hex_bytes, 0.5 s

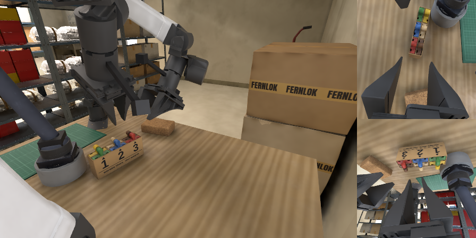R -132 168 356, -22 90 37, -67 13 -73, 20. L -100 202 452, -38 77 -52, -76 6 64, 52. Camera 309, -1 44 90, 100 2 0

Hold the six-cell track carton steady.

done
